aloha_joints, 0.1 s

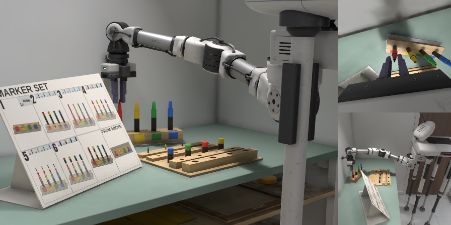R joints 20 103 -88 47 -81 101 -151, 906 51 157, -2 1 -100, -1 -100 -1, 18. Torso joints 565. Base. Camera -597 1136 429, 74 -65 -17, -66 -75 1
[0.345, 1.803, -1.537, 0.813, -1.405, 1.766, -2.643, 0.16, 0.565, 0.000, 0.000, 0.000]

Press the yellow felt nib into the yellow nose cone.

[0.344, 1.804, -1.537, 0.811, -1.405, 1.766, -2.644, 0.16, 0.565, 0.000, 0.000, 0.000]
